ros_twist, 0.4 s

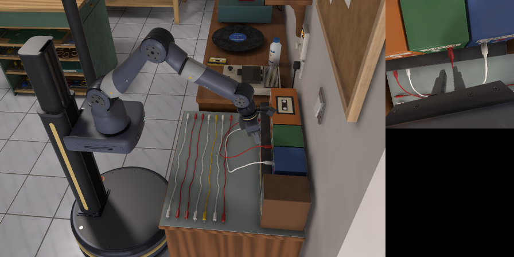R 682 -92 154, 29 4 -95, 14 -99 0, 18. Base. Camera 614 -1123 1154, -13 72 -68, 99 13 -5

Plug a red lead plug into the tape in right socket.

twist: {linear: {x: -0.129, y: 0.222, z: -0.060}, angular: {x: 0.00, y: -0.01, z: 1.28}}
gripper: {position: 0.018}
cmd_vel: {linear: {x: 0.000, y: 0.000}, angular: {z: 0.000}}
